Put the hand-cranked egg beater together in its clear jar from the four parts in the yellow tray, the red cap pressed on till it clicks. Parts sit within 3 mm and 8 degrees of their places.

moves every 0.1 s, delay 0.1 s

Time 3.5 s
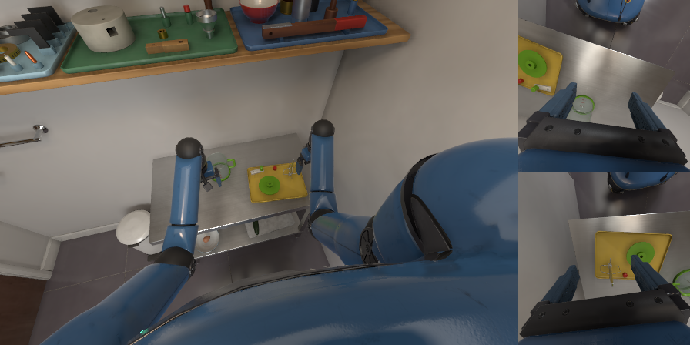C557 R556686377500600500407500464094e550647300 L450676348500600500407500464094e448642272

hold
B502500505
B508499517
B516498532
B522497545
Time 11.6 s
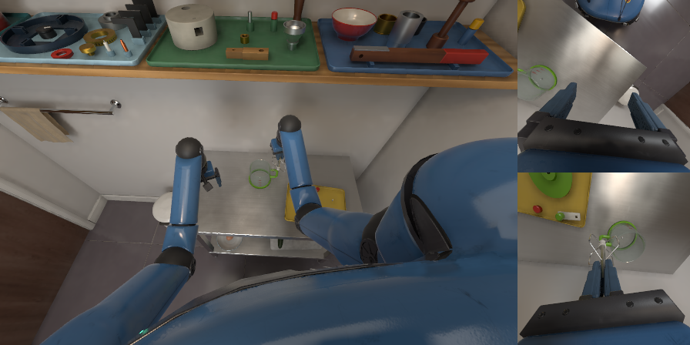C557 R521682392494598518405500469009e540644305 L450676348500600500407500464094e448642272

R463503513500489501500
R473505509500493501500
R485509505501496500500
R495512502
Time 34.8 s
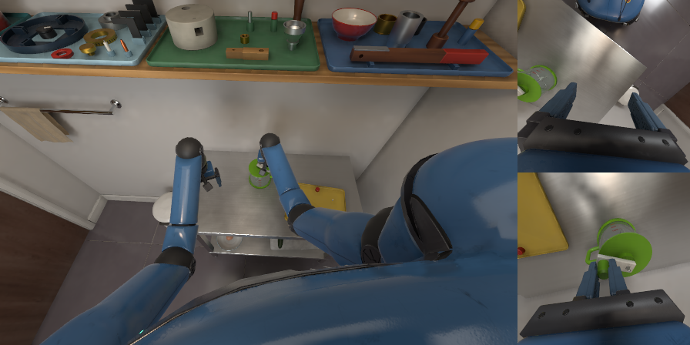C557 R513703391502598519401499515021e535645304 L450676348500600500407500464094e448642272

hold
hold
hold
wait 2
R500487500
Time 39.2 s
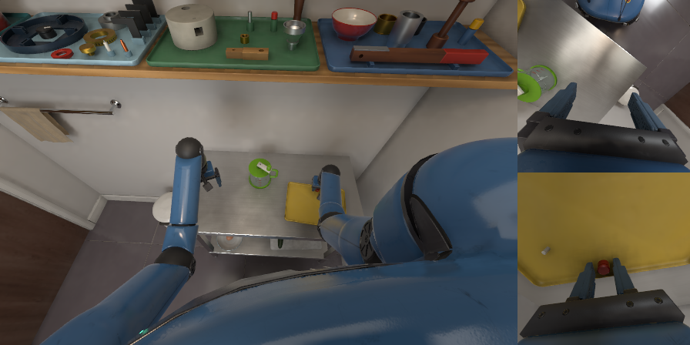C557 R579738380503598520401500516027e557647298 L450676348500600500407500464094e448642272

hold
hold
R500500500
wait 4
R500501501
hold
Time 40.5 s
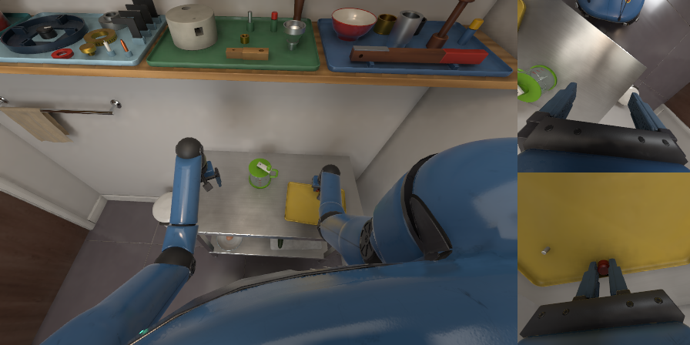C557 R579738380503598519401500516021e557647299 L450676348500600500407500464094e448642272

R495464501500499500500
R488457502500497500500
R478458505500495500500
R469464508500493500500
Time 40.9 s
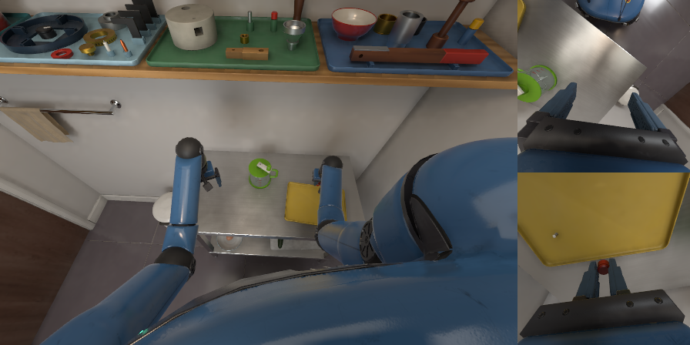C557 R575721381503598520401500513021e555649293 L450676348500600500407500464094e448642272

R462470509499491500500
R459473510499490500500
R458474511500490501500
R458474510500491501500
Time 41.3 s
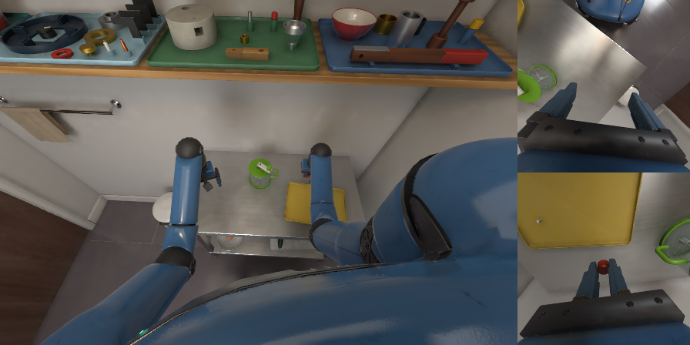C557 R558708385500598520400501499021e551649293 L450676348500600500407500464094e448642271

R457474510500491500500
R457476510500490500500
R456480510500490501500
R454482511500491501500
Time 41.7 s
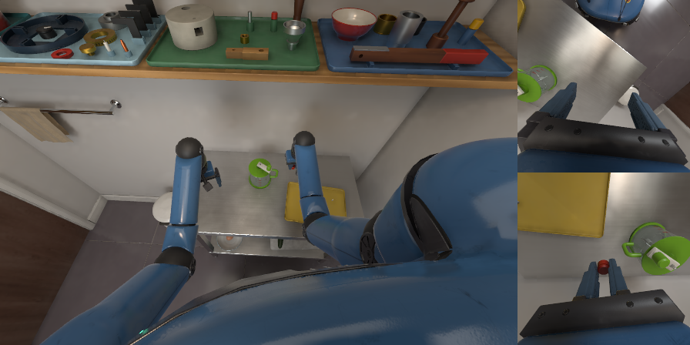C557 R539697390497598520401501485021e546648298 L450676348500600500407500464094e448642272

R453487511500491500500
R453492511500491500500
R452496511500492501500
R454498511500493501500
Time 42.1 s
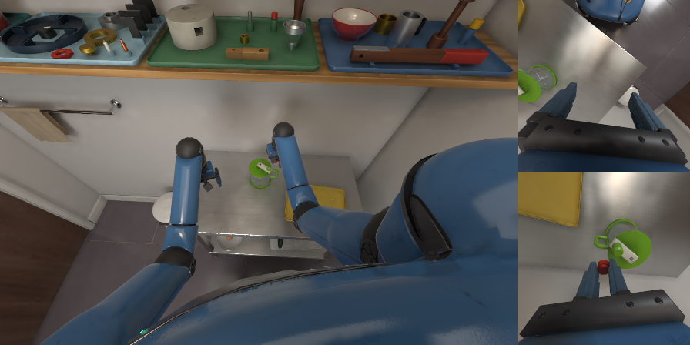C557 R518692394495598519404500471021e539644305 L450676348500600500407500464094e448642271

R463502508500494500500
R474507505500495500500
R486510503
R495511502
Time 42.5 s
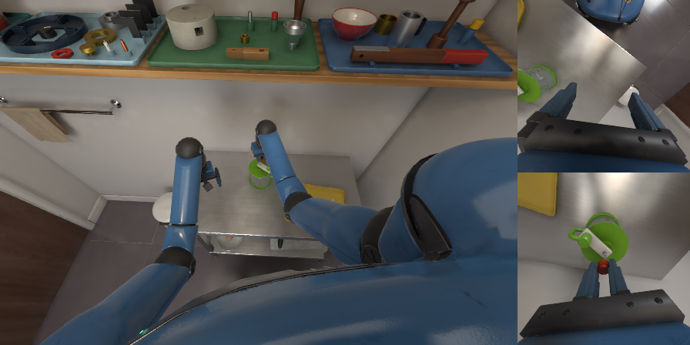C557 R503694398493598518407500463021e533640311 L450677348500600500407500464094e448642271

R500508500
hold
hold
hold
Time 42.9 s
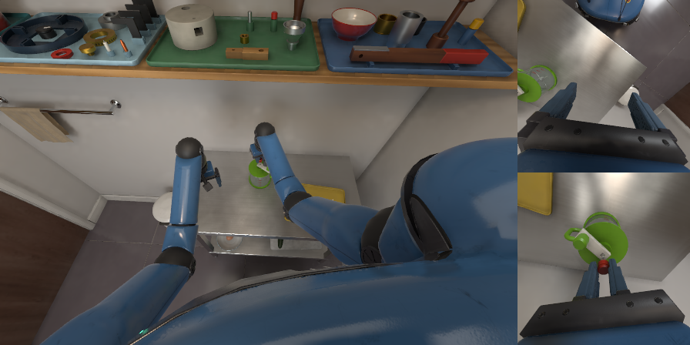C557 R502697398493598518407500463021e532640311 L450676348500600500407500464094e448642272

hold
hold
R500499499
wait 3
R500501500
R500503500
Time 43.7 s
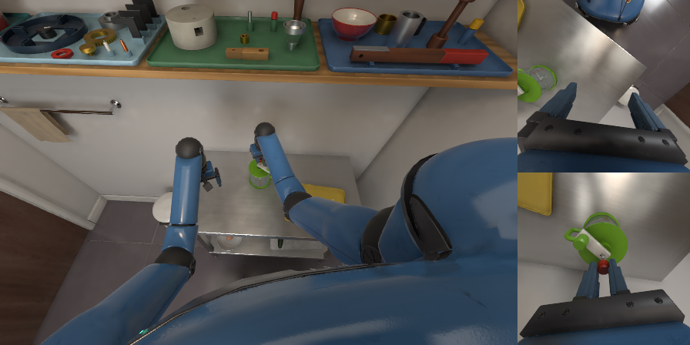C557 R502697398493598518407500463021e532640311 L450676348500600500407500464094e448642272

R500504499
R500505499
R500505499
R500504499
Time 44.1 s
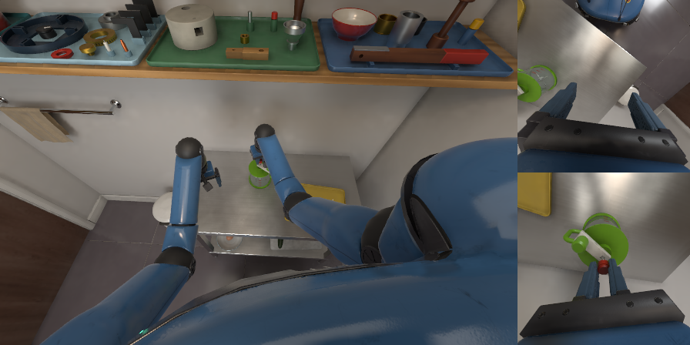C557 R502699397493598518407500463021e532640311 L450676348500600500407500464094e448642272

R500504499
R500505500
R500505500
R500505500
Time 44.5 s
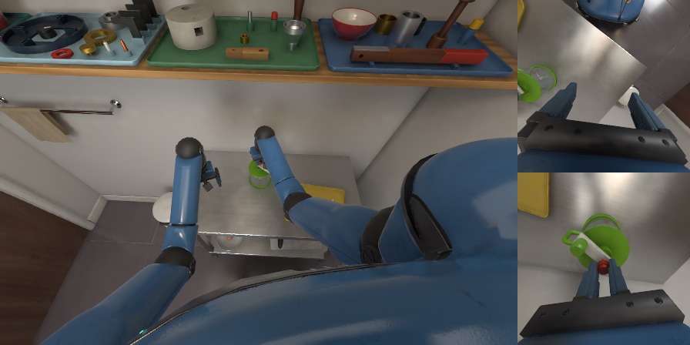C557 R502701397493598518407500463021e532640311 L450676348500600500407500464094e448642272

R500505500
R500504500
R501504500
R500505500
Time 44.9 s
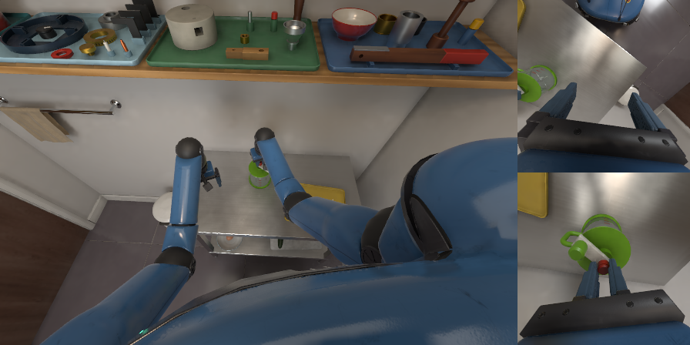C557 R502703398493598518407500463021e532640311 L450676348500600500407500464094e448642272

R500506499
R501508498
R501509499
hold
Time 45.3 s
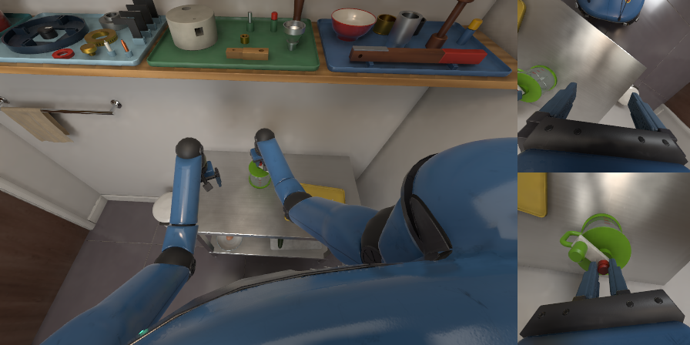C557 R502704398493598519407500463021e532640312 L450676348500600500407500464094e448642272

hold
R500505499
R500502499
R499498500
R499495501
